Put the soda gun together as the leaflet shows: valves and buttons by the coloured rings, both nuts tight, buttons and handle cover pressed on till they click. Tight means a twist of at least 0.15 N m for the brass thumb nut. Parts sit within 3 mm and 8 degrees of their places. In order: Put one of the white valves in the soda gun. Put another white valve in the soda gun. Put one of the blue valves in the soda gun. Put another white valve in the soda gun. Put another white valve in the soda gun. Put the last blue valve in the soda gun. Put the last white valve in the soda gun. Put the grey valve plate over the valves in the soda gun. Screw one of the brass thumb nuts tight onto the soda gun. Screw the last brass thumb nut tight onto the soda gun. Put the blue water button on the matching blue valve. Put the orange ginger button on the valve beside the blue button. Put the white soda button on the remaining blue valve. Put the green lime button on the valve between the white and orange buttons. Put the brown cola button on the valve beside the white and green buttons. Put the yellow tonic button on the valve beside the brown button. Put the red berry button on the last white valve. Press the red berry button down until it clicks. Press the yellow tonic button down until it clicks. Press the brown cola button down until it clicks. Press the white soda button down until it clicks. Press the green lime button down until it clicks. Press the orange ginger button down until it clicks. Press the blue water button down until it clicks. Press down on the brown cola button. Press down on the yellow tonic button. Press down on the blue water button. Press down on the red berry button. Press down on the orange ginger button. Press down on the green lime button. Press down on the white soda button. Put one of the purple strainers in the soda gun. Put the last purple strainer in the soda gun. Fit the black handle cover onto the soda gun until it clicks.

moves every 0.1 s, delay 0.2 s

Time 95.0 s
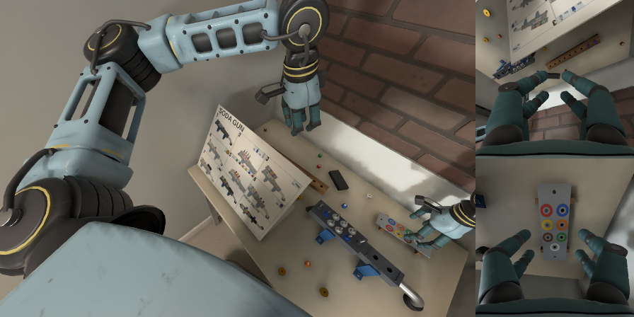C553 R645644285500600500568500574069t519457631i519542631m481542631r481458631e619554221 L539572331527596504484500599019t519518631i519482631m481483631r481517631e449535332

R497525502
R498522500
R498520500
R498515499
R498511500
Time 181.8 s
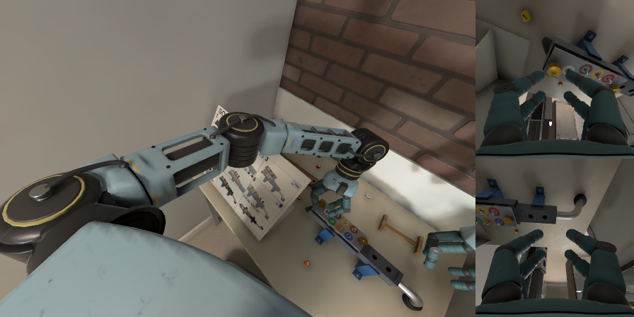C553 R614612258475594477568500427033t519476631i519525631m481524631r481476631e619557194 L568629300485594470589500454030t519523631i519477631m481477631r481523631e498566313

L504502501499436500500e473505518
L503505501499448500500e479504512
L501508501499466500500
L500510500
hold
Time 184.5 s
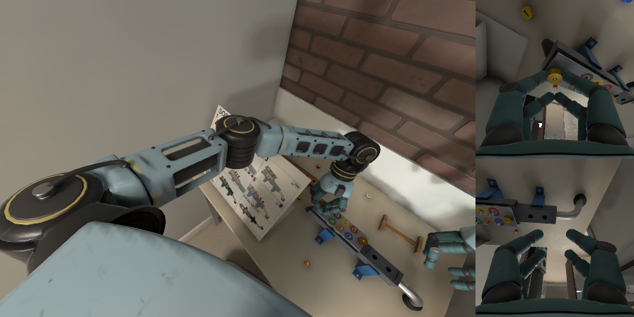C553 R614612258475594477569500427033t519476631i519525631m481524631r481476631e619557194 L568632300486594469590499456017t519517630i519484631m481493628r481507628e500568311

L495499506501572500500
L496499507500571500500
L497499508500571500500
L498499508500571500500
L500499508501571500500
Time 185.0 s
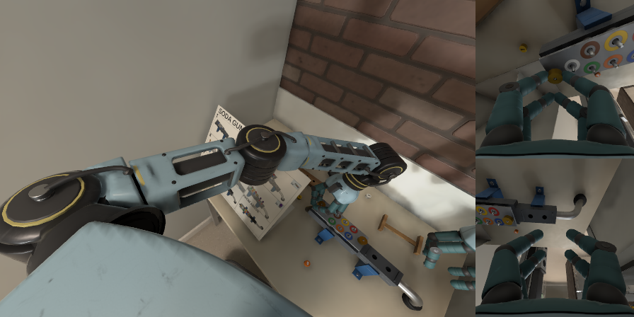C553 R614612258475594477569500427033t519476631i519525631m481524631r481476631e619557195 L566632303467594495516500401016t519517630i519484630m481493627r481506627e508565300

L501499507501571500500
L502499506501571500500
L504499505500571500500
L505499504500571500500
L505499503500568500500
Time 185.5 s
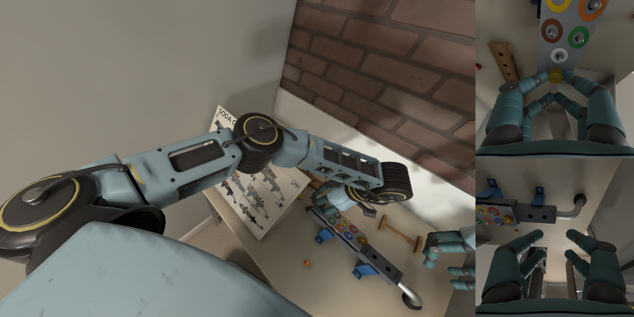C553 R614612258475594477568500427033t519476631i519525631m481524631r481476631e619557195 L566632306474594522436501423016t519517630i519485630m481493627r481506627e506561306

L505499502500564500500
L504499501500555500500
L503499501500545500500
L501499501500529500500
L500499501500516499500
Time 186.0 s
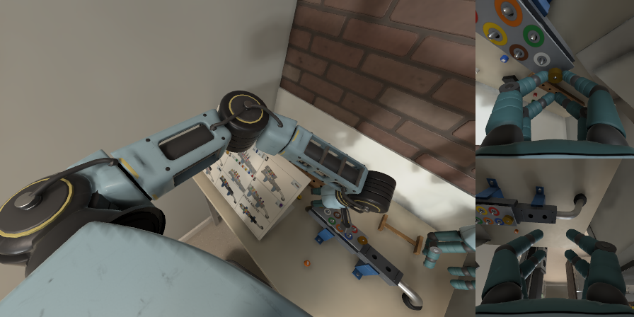C553 R614612258475594477568500427033t519476631i519525631m481524631r481476631e620557195 L570632307502594534400500504016t519517630i519484630m481493627r481506627e500555314

hold
hold
hold
hold
L499498502t500496499i500507498m500502499r500498499
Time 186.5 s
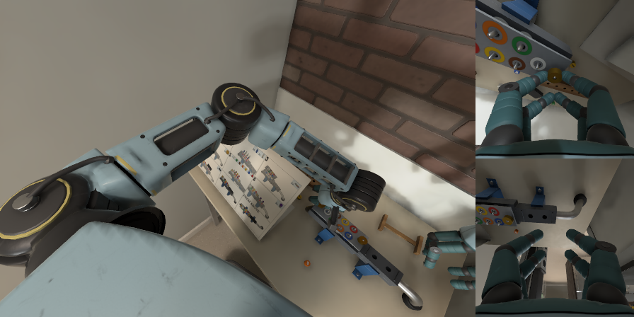C553 R614612258475594477568500427033t519476631i519525631m481524631r481476631e620557195 L571632307513594532407500537016t519516630i519484630m481493627r481506627e497554317

L499496502500497500500t500501500i500501500m500499500r500499500
L498490502500485500500t500502500i500498500m500498500r500502500
L496485501500469500500t500504500i500496500m500496500r500504500
L493486500499451499500t500506500i500495499m500492501r500511501
L492491498499438499500t499504501i500496500m500489503r500512503
L491496497500429500500m500490503r500511503
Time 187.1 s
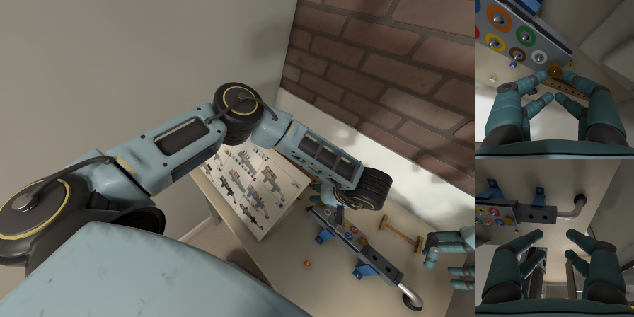C553 R614612258475594477569500427033t519476631i519525631m481524631r481476631e619557194 L570629308507594534402500521023t519519630i519480631m481490627r481508627e498553316

L491499496500424500500m500492502r500508502
L491500495500422500500t500501500m500495501r500505501
L492500493500421500500m500497501
L493500492500421500500
L495499491500422500500
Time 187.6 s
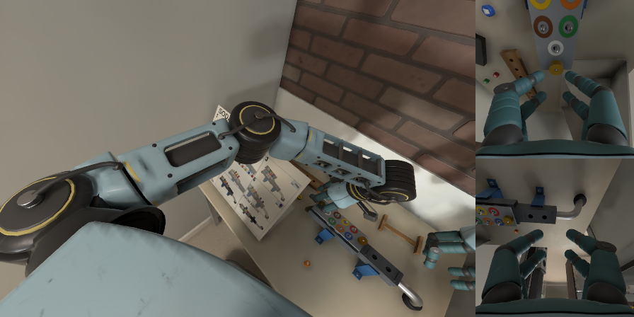C553 R614612258475594477569500427033t519476631i519525631m481524631r481476631e619557194 L567628307477594525427500431029t518523631i519477631m481478630r481521630e505557307

L496500491500422500500
L498500491500421500500
L500500492500421500500
L501500492500421501500
L503500494499421500500
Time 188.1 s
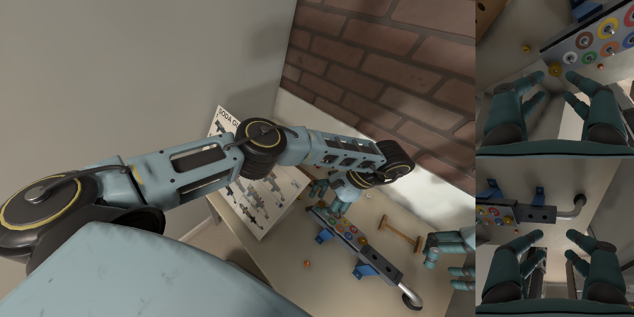C553 R614612258475594477569500427033t519476631i519525631m481524631r481476631e619557194 L566628303467594495514500401030t519523631i519477631m481477631r481522631e508562302

L504499495499421500500
L505499496499421500500
L506499497499421500500e461511533
L506499499499423500500
L506500500499427500500
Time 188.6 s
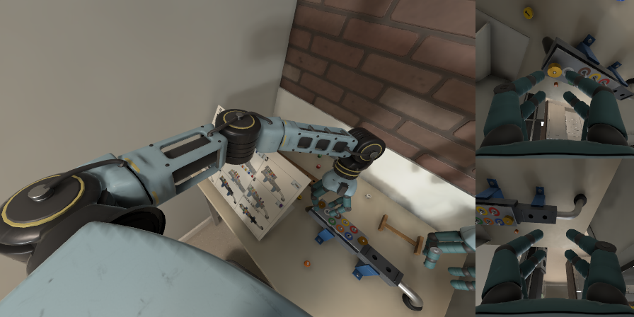C553 R614612258475594477568500427033t519476631i519525631m481524631r481476631e619557194 L568629300488594469593500463030t519523631i519477631m481477631r481522631e498565313

L505502501499436500500
L503505501499448499500
L501508501499466499500
L500509501
L499507500499493500500
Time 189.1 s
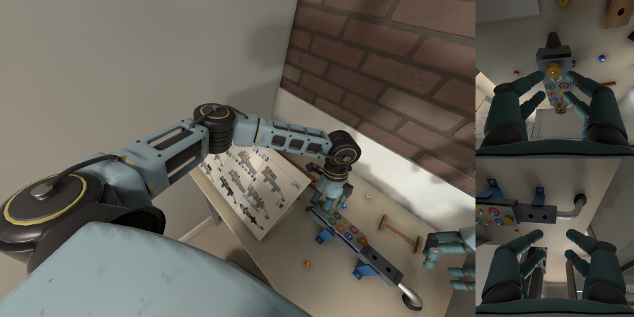C553 R614612258475594477568500427033t519476631i519525631m481524631r481476631e620557194 L572630300520594473582499557030t519523631i519477631m481477631r481522631e486568323

hold
hold
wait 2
L498500499500501500500t500495500i500504500m500505500r500496500
L498500499500502500500
L498500499500503500500t500495500i500504500m500505500
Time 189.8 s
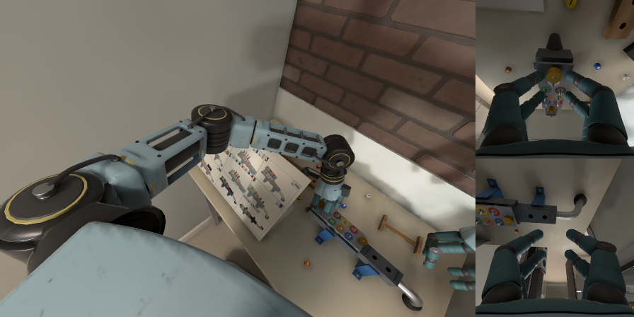C553 R614612258475594477569500427033t519476631i519525631m481524631r481476631e619557194 L572632300523594474576500566030t519523631i519477631m481477631r481522631e484569323

L498499499500504500500t500496500i500504500m500504500r500496500
L498499499500504500500t500499500i500502500r500499500
L498499499500507500500t500495498i500508497m500507497r500493498
L497500499500516500500t500491497i500514495m500513495r500488496
L496500498501529500500t500490496i500515494m500514494r500486495
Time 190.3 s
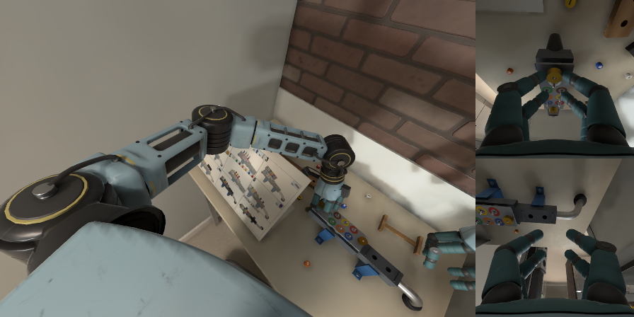C553 R614612258475594477568500427033t519476631i519525631m481524631r481476631e619557194 L572632300521594473578500563021t519518631i519481631m481483631r481517631e484569323

L494499498501543500500t500489496i500516494r500489495
L493499498501555500500i500516494r500493497
L492499499500563500500m500505498
L491499500500568500500r500495498
L491499501499570500500
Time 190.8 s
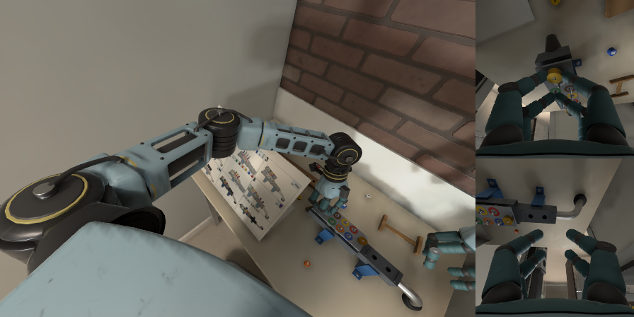C553 R614612258475594477569500427033t519476631i519525631m481524631r481476631e619557194 L571633300512594468594500535017t519516630i519483630m481494627r481507627e489569320

L491499502500571500500
L491499504500571500500
L492499505500572500500
L493499506500572500500
L495499507500572500500
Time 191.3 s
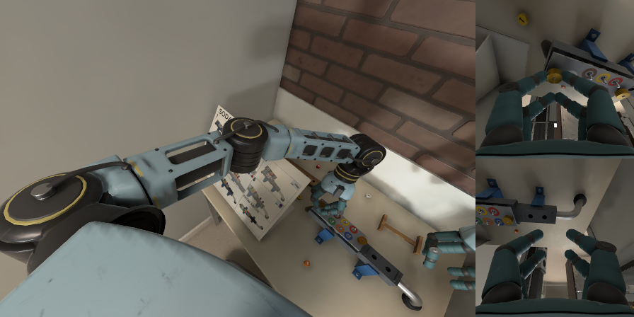C553 R614612258475594477569500427033t519476631i519525631m481524631r481476631e619557195 L567633300482594471585500448016t519516630i519483630m481494627r481507627e503567308

L496499508500571500500
L498499508500571500500
L499499508500571500500
L500499508500571500500
L502499507500571500500
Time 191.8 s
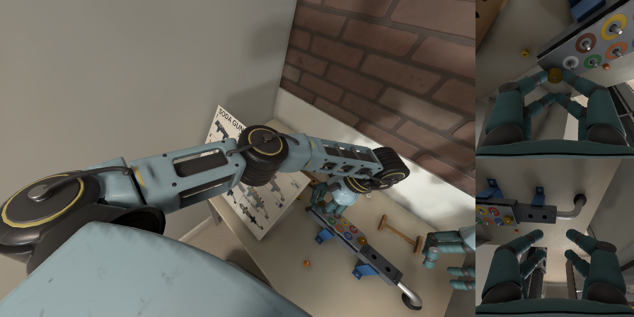C553 R614612258475594477569500427033t519476631i519525631m481524631r481476631e619557195 L566633304466594501497500400016t519516630i519484630m481494627r481507627e509564300

L503499506500571500500
L504499505500571500500e483489524
L505499504500571500500
L505499502500569500500
L505499501500564500500
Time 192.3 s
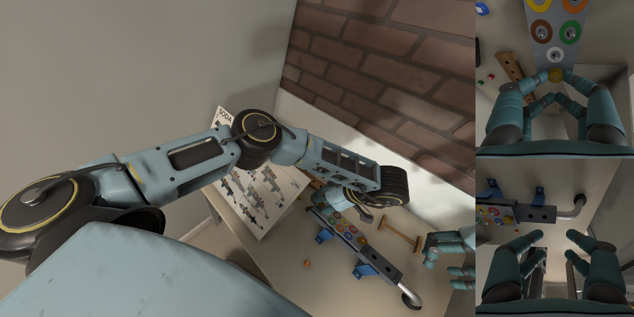C553 R614612258475594477568500427033t519476631i519525631m481524631r481476631e619557195 L567633307478594527422500437016t519517630i519484630m481494627r481507627e505560307

L504499500500555500500
L503499500500545499500
L501499500500530499500
L500499500
hold
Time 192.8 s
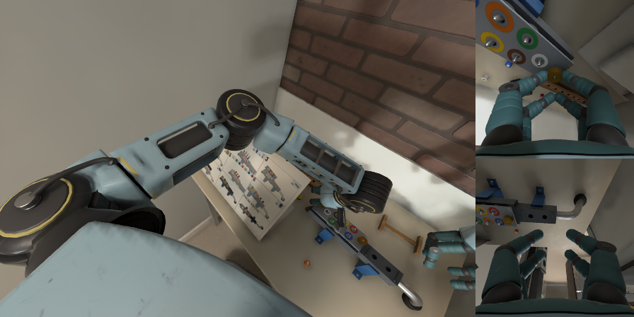C553 R614612258475594477568500427033t519476631i519525631m481524631r481476631e619557195 L570632307508594534403499523016t519516630i519484630m481494627r481507627e498555315

L499499500499502500500
hold
hold
hold
L499498500t500492498i500512496m500504499r500496499
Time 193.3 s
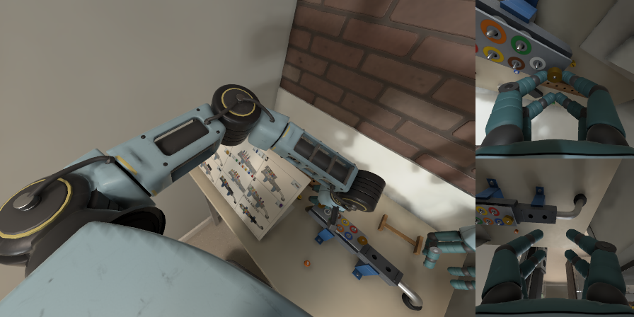C553 R614612258475594477568500427033t519476631i519525631m481524631r481476631e619557195 L571632307513594532407500538016t519516630i519483631m481494627r481507627e497555317

L498496500500497499500t500497500i500504499m500501500r500499500
L497490501500485499500t500501500i500499500m500499500r500501500
L496485501499470499500t500503500i500497500m500497500r500503500
L494486500499451500500t500505500i500496500m500495500r500505500
L492491498499438500500t500506500i500495500m500489502r500510502
L491497496500429500500t500504500i500497500m500488503r500511503
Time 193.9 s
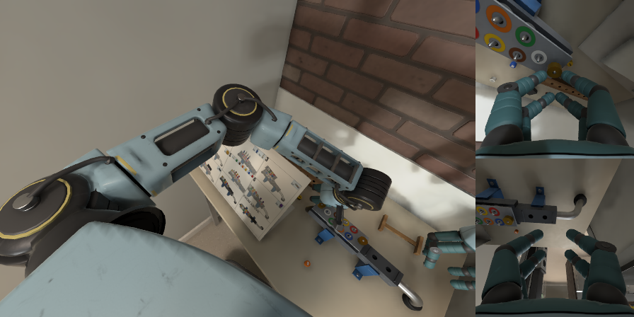C553 R614612258475594477568500427033t519476631i519525631m481524631r481476631e619557194 L570630308507594534402500521021t519518631i519481631m481492627r481509628e498554316

L491499495500424500500m500489503r500510503
L491500494500422500500
L492499494500421500500t499500500m500496501r500504501
L493500492501421500500m500497501
L494500491501421500500
